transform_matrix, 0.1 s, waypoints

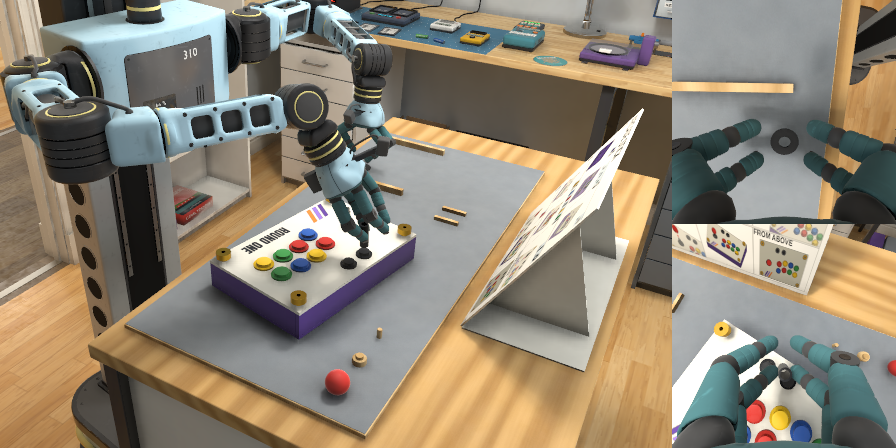R 581 1 140, 46 27 -85, 52 -86 0, 11, tips 18 -13 132, 19 14 132, -19 14 131, -19 -14 131. L 298 349 38, 2 -15 -99, -99 -17 0, 39, tips 19 28 112, 19 -28 112, -19 -28 112, -19 28 112. Base. Camera 1082 -743 679, -52 68 -52, 78 63 3
right matrix: 0.724 0.518 0.456 0.581 0.439 -0.856 0.274 0.001 0.532 0.002 -0.847 0.140; gripper: 0.011; thumb: 0.018 -0.013 0.132; index: 0.019 0.014 0.132; middle: -0.019 0.014 0.131; ring: -0.019 -0.014 0.131
left matrix: 0.166 -0.986 0.024 0.298 -0.975 -0.168 -0.149 0.349 0.151 0.001 -0.989 0.038; gripper: 0.039; thumb: 0.019 0.028 0.112; index: 0.019 -0.028 0.112; middle: -0.019 -0.028 0.112; ring: -0.019 0.028 0.112
base: 0.000 0.000 0.000

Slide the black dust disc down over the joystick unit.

right matrix: 0.726 0.522 0.447 0.502 0.447 -0.853 0.269 0.065 0.522 0.004 -0.853 0.164; gripper: 0.012; middle: -0.019 0.013 0.130; ring: -0.019 -0.012 0.130
left matrix: 0.166 -0.986 0.025 0.299 -0.975 -0.168 -0.148 0.349 0.150 0.000 -0.989 0.038
